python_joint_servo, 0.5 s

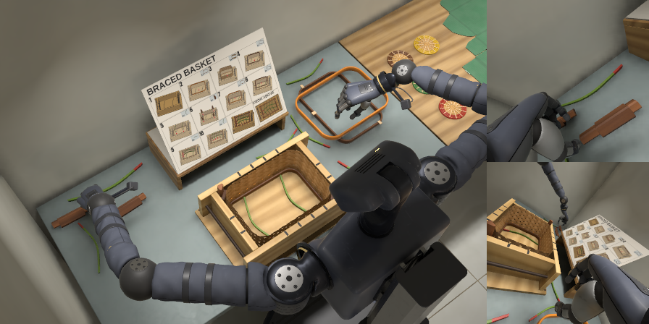R joints 94 89 -104 110 137 -48 -68, 440 -315 961, 13 28 -95, 40 86 31, 23, tips 16 20 125, 15 72 126, 7 43 74, -10 40 66, -21 39 60. L joints 91 54 -118 66 90 -30 19, 669 437 845, 0 0 -100, -100 -1 0, 22, tips 15 -21 125, 15 -72 125, 6 -43 74, -10 -40 66, -21 -39 59. Torso joints 668. Base. Camera -215 555 2410, 42 -30 -86, -59 -81 0
right.servo_j([1.647, 1.561, -1.816, 1.918, 2.388, -0.838, -1.187])
right.gripper.move(0.023)
right.move_thumb(0.016, 0.020, 0.125)
right.move_index(0.015, 0.072, 0.126)
right.move_middle(0.007, 0.043, 0.074)
right.move_ring(-0.010, 0.040, 0.066)
right.move_little(-0.021, 0.039, 0.060)
left.servo_j([1.588, 0.937, -2.055, 1.154, 1.568, -0.516, 0.333])
left.gripper.move(0.022)
left.move_thumb(0.015, -0.021, 0.125)
left.move_index(0.015, -0.072, 0.125)
left.move_middle(0.006, -0.043, 0.074)
left.move_ring(-0.010, -0.040, 0.066)
left.move_little(-0.021, -0.039, 0.059)
torso.move(0.668)
base.move(0.000, 0.000, 0.000)

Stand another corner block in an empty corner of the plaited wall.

right.servo_j([1.647, 1.560, -1.816, 1.918, 2.388, -0.838, -1.186])
right.move_thumb(0.016, 0.021, 0.125)
right.move_index(0.016, 0.072, 0.126)
right.move_ring(-0.010, 0.040, 0.065)
right.move_little(-0.021, 0.039, 0.059)
left.servo_j([1.547, 0.924, -2.052, 1.132, 1.560, -0.484, 0.343])
left.move_thumb(0.015, -0.021, 0.124)
left.move_index(0.015, -0.073, 0.125)
